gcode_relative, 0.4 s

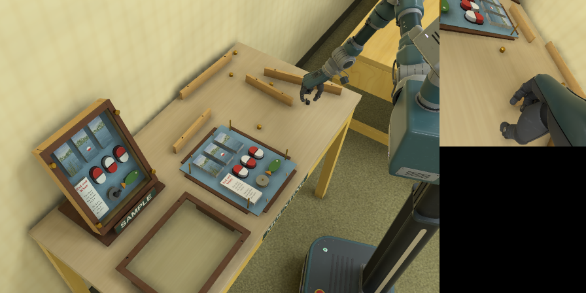R 345 -437 74, 0 1 -100, 94 34 1, 21, tips 15 22 125, 15 72 126, 6 43 74, -10 40 66, -21 39 59. Base. Camera 374 899 1326, 16 -61 -77, -97 -26 0

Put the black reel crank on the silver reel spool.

G91 G1 X1.9 Y-41.7 Z-32.0 A-0.1 B0.5 C6.2 S20.5
